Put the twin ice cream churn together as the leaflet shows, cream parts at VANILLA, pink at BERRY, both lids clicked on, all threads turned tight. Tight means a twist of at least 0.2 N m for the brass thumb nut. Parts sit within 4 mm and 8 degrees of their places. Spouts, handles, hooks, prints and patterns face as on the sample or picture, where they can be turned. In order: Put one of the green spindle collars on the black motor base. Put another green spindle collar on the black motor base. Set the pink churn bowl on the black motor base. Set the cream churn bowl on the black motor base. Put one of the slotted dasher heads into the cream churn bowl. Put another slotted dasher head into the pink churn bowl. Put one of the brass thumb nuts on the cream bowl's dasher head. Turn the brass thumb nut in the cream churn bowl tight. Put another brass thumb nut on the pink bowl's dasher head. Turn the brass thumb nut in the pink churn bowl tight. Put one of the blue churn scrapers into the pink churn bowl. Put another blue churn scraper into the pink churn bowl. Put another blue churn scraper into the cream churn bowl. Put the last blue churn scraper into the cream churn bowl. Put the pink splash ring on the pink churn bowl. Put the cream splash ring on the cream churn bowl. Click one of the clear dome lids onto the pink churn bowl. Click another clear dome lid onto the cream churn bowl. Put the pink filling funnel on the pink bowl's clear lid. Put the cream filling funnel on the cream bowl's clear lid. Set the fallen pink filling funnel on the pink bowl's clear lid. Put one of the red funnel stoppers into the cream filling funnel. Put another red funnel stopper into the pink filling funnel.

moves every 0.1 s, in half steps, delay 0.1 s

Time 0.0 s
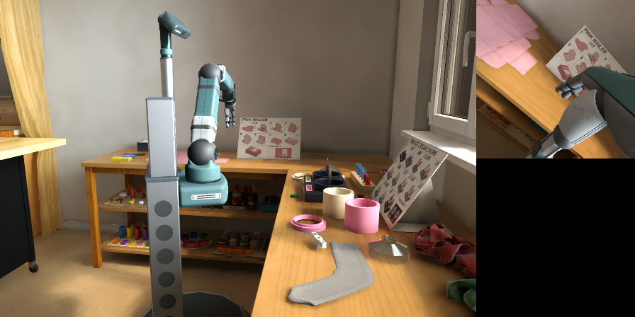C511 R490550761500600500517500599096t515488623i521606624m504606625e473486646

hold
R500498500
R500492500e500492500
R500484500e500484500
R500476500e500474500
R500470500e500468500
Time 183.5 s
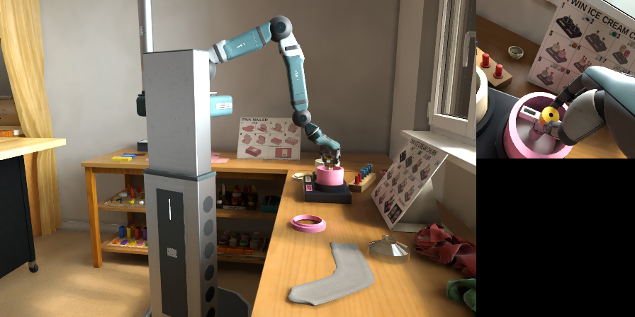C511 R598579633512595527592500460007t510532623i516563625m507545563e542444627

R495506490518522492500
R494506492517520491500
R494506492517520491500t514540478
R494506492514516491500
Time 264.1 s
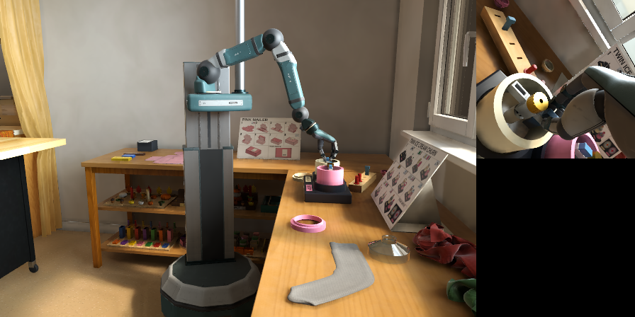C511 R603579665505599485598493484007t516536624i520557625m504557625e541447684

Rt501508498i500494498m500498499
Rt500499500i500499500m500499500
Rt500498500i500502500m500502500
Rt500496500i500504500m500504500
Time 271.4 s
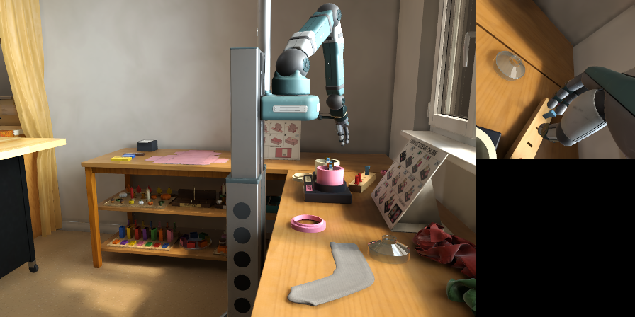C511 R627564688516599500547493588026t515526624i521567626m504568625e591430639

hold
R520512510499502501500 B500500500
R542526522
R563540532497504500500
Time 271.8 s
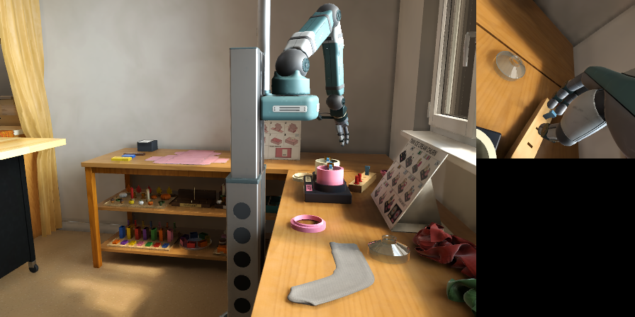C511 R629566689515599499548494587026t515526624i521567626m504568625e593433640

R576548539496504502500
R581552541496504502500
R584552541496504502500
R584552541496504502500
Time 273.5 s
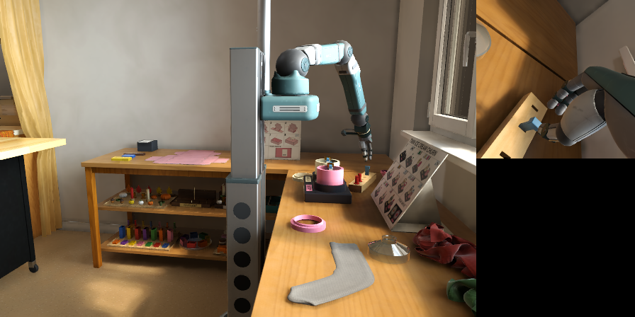C511 R662588706513599492553500585026t515526624i521567626m504568625e607465646

R503536497500502500500
R504534498
R503532497
R503526497
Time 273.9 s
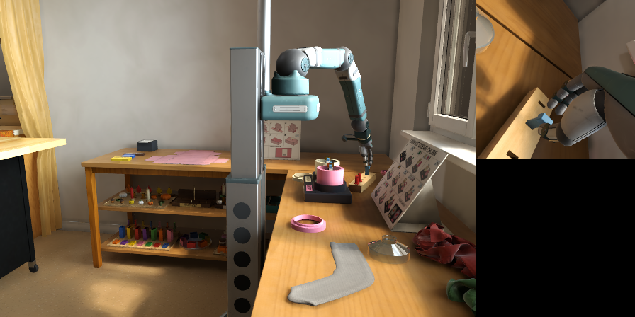C511 R663596706513599492554500584026t515526624i521567626m504568625e608472646

R501514499
hold
hold
Rt500505500i500495500m501496500
hold
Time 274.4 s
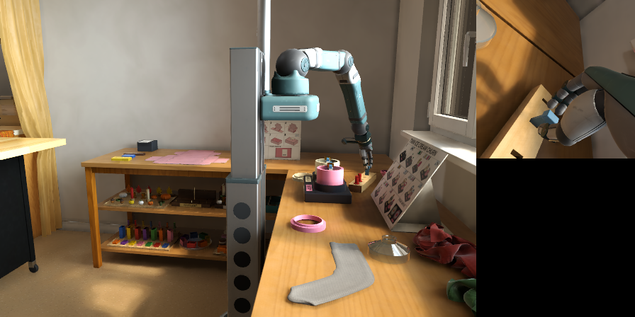C511 R663598706513599492554500584025t515527624i521566626m504567625e608474646

Ri500494500m500496500
Rt500504500i500494500m500496500
Rt500504500i500494500m500496500
Rt500504500i500494500m500496500
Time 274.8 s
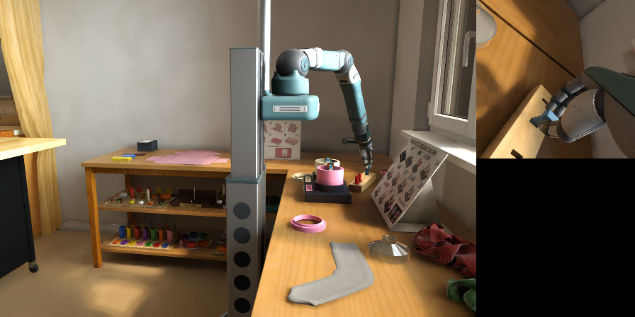C511 R663598706513599492554500584013t515532624i522559626m504562625e608474646

Rt500504500i500494500m500496500
Rt500499500i500499499m500496500
Rm500496500
Rm500495500
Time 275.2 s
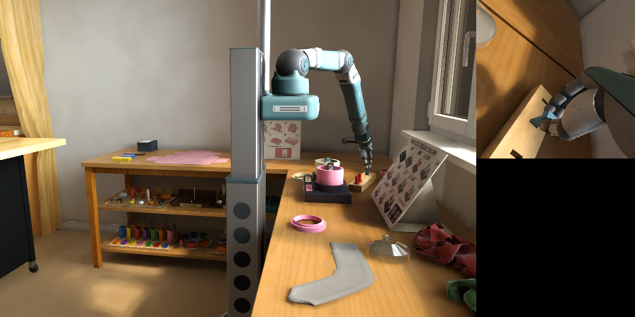C511 R663598706513599492554500584010t515532625i522557625m504557625e608474646

Rt500508498i499494499m500500499
Rt501515496i499490498m500499499
R500496500t501520494i499487496m500498498
R500472500t502518494m500496498
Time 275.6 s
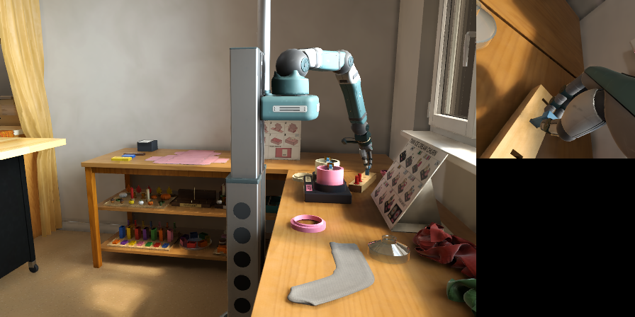C511 R663597706513599492554500584007t515534624i521555626m504557625e608474646

R501446499
R500426492
R496418480500502500500t502516495
R491420454500506500500
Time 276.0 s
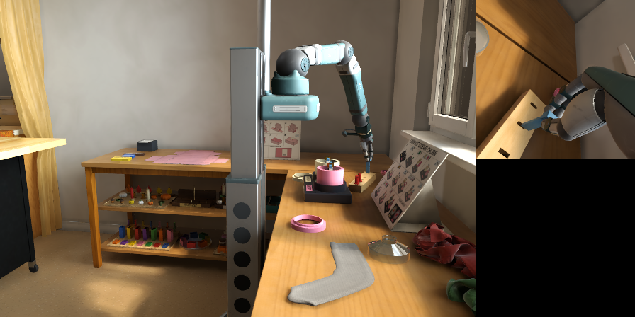C511 R663583704513599492554500584007t515534624i522555626m504558625e607460644

R486430426500508500500
R483444409499510501500
R482454400499512501500
R483462396499512501500
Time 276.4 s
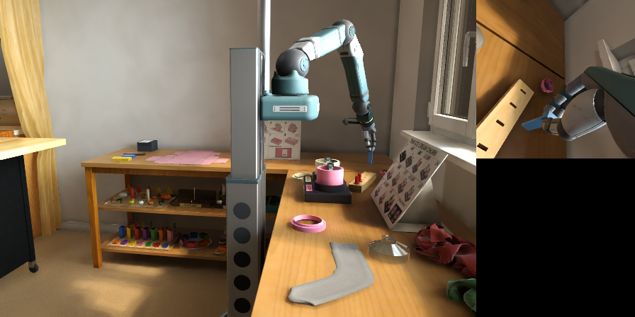C511 R659570686512599491560500580007t515534624i522555626m504557625e606442635

R482466392500514500500
R482470389500514500500
R483472390499516501500
R483476390499516501500
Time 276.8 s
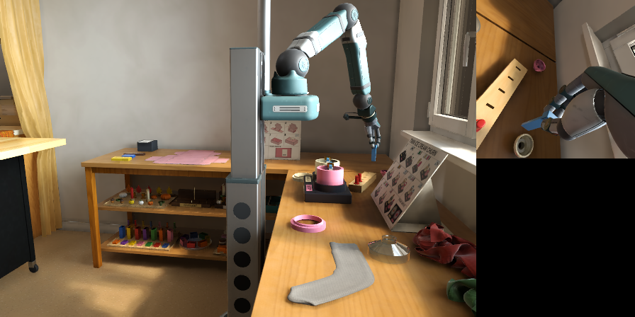C511 R655564663511599490568499573007t515534624i522555626m504557625e605430625

R482476389499518501500
R482478389499520501500
R483478388499520501500
R483478388500522500500t503516495i498487495
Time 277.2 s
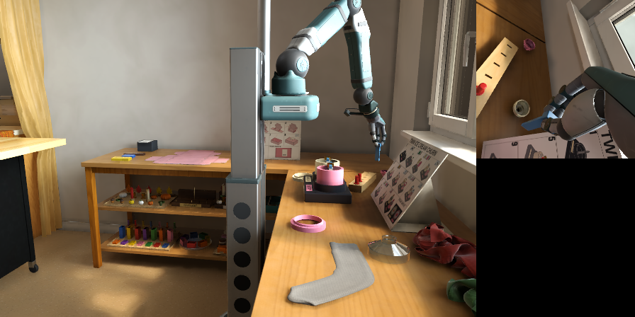C511 R651559640509599489578500563007t515534624i522555626m504557625e604422613

R483478393500522500500
R486480412499518501500
R492484434497514500500
R497492462
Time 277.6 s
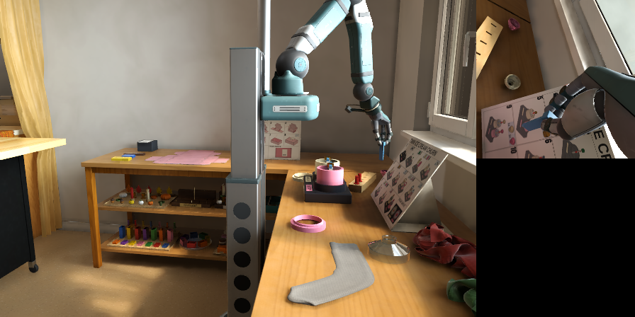C511 R648554622508599487586500552007t515534624i521555626m504557625e602416604

hold
hold
hold
hold
hold
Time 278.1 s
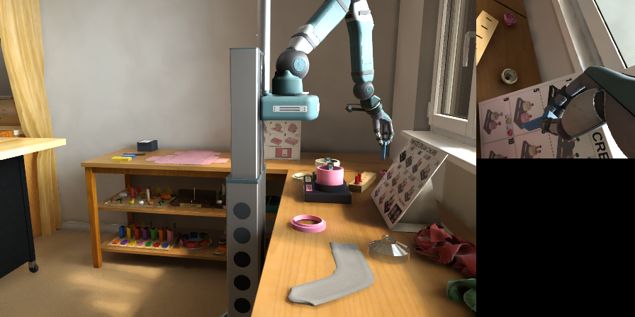C511 R648554620508599487586500551007t515534624i521555626m504557625e601416603

R501500499
R503500500
hold
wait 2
B498500501
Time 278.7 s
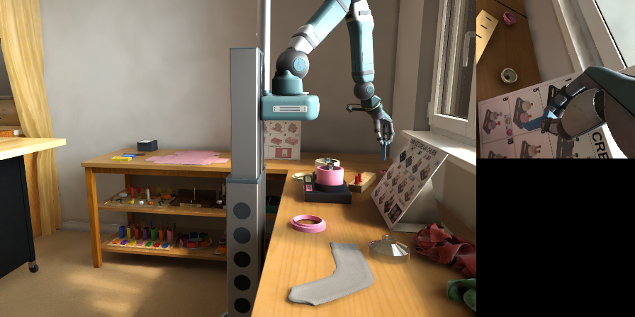C511 R648554620508599487586500551007t515534624i521555626m504557625e602416603

B493500505
R499498499 B486500512
B478500520
B471499527
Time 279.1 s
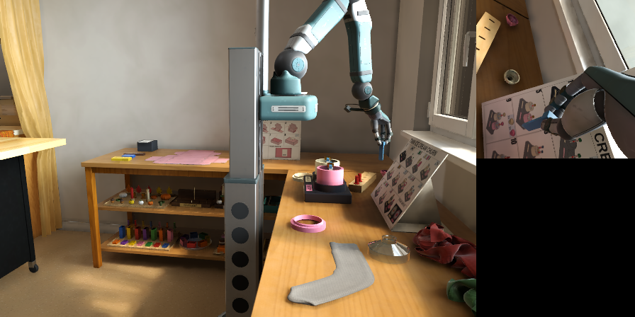C511 R644554623508599487585500552007t515534624i521555626m504557625e596416605

B464499533
R499500501 B457498537
B451498541
B445498545
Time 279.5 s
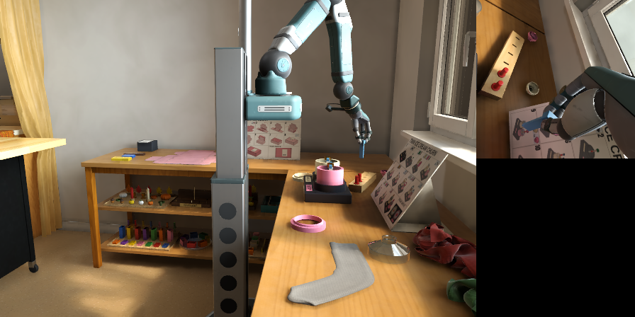C511 R623554636509599488579500561007t515534624i521555626m504557625e576416614

R497498500 B441497548
Rt504516495i499486494m500497499 B437497553
B433496555
B430496557
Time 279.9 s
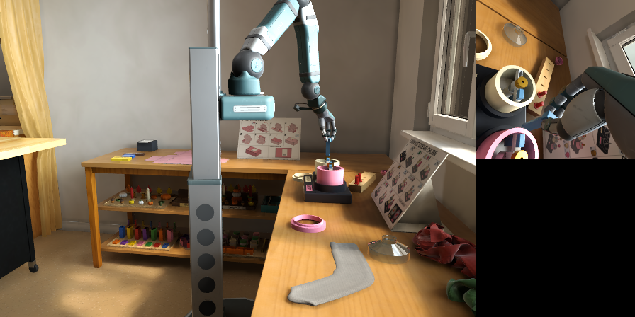C511 R589554652511599489569500572007t515534624i521555626m504557625e544416623

B428496558
B428496558
B427496560
B428496559
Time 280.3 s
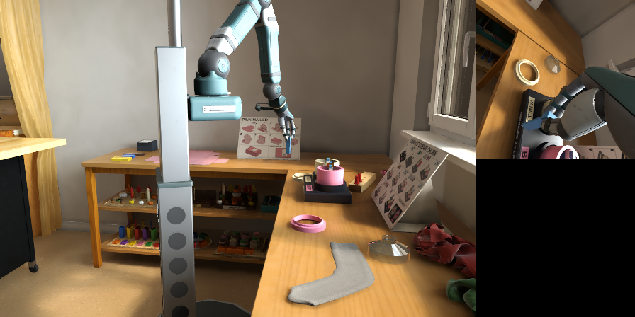C511 R546554663513599491555500583007t515534625i520555626m504557625e507416627

B429496558
B432496557
B435496554
B438497550
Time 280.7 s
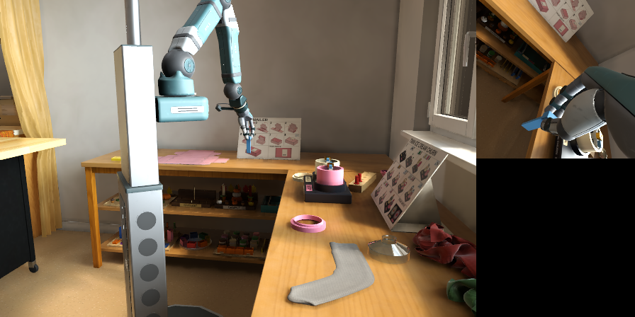C511 R502554667514599494540500592007t515534625i520555626m504557625e471416625

B442497545
B447497543
B454498538
B460498531
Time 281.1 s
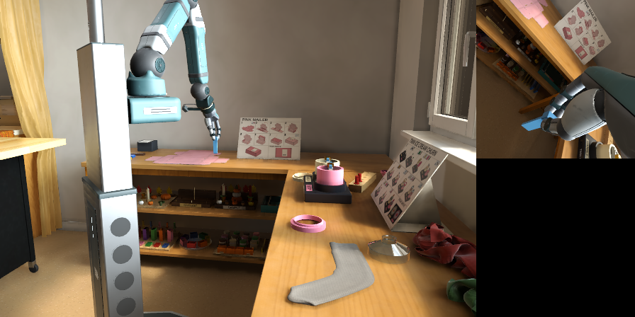C511 R467554664515599496527500596007t515534625i520555626m504557625e443416619

B466498527
R503500500 B473499521
B481499514
B489499509
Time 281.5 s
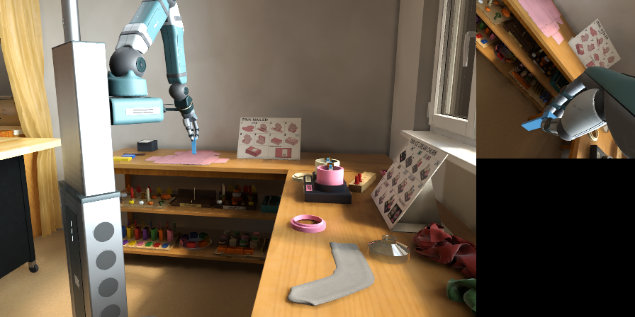C511 R448554660516599497519500598007t515534625i520555626m504557625e430416614

hold
B503499504
B510499507
B517499511
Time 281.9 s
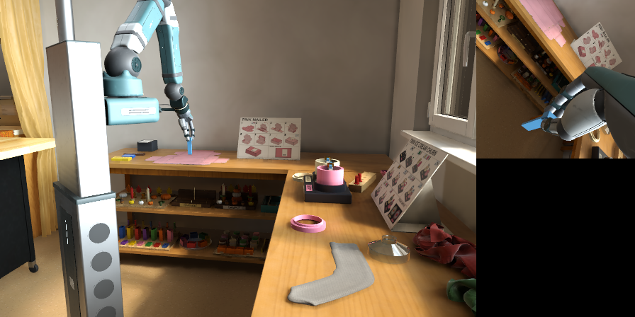C511 R447554660515599497519500598007t515534625i520555626m504557625e430416614

B523500516
B528500521
B534500523
B540501525
